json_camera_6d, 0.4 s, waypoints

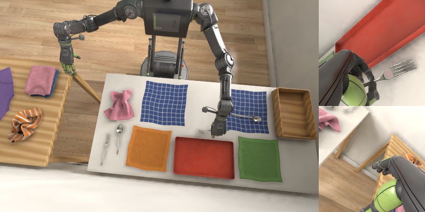R -511 -248 1085, 0 29 96, -10 95 -29, 96, tips 15 -12 123, 21 106 124, 4 106 125, -13 107 122, -28 104 102. L 329 157 1093, 1 29 96, 7 -95 29, 0, tips 18 -36 106, 19 -52 107, 7 -44 64, -11 -42 57, -22 -41 52. Base. Camera 1125, 0 -29 -96
{"right": {"position": [-0.511, -0.248, 1.085], "rotation": [0.995, 0.100, -0.031, -0.104, 0.952, -0.288], "gripper": 0.096, "thumb": [0.015, -0.012, 0.123], "index": [0.021, 0.106, 0.124], "middle": [0.004, 0.106, 0.125], "ring": [-0.013, 0.107, 0.122], "little": [-0.028, 0.104, 0.102]}, "left": {"position": [0.329, 0.157, 1.093], "rotation": [-0.997, -0.068, 0.028, 0.073, -0.954, 0.289], "gripper": 0.000, "thumb": [0.018, -0.036, 0.106], "index": [0.019, -0.052, 0.107], "middle": [0.007, -0.044, 0.064], "ring": [-0.011, -0.042, 0.057], "little": [-0.022, -0.041, 0.052]}, "base": [0.000, 0.000, 0.000]}

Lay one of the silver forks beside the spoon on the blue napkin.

{"right": {"position": [-0.511, -0.248, 1.085], "rotation": [0.995, 0.100, -0.030, -0.104, 0.952, -0.289], "gripper": 0.096, "thumb": [0.015, -0.012, 0.123], "index": [0.021, 0.106, 0.124], "middle": [0.004, 0.106, 0.125], "ring": [-0.013, 0.107, 0.122], "little": [-0.028, 0.104, 0.102]}, "left": {"position": [0.326, 0.136, 1.058], "rotation": [-0.997, -0.068, 0.028, 0.073, -0.954, 0.289], "gripper": 0.001, "thumb": [0.018, -0.039, 0.105], "index": [0.019, -0.050, 0.108], "middle": [0.007, -0.044, 0.067], "ring": [-0.010, -0.042, 0.060], "little": [-0.022, -0.041, 0.054]}, "base": [0.000, 0.000, 0.000]}
